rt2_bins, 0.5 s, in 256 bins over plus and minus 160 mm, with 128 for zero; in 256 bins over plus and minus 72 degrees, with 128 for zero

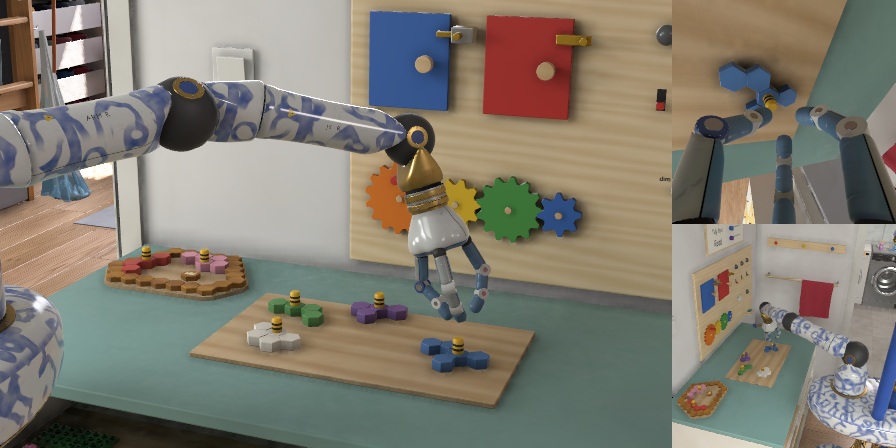R 547 -484 90, -8 -35 -93, -30 -88 36, 29, tips 0 -22 146, 19 11 146, -20 12 147. Base. Camera -830 -823 641, 89 34 -29, 36 -93 0

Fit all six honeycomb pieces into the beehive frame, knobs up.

0 126 129 97 128 128 128 203 128 128 128 128 128 128 128 128 128 128 128 128
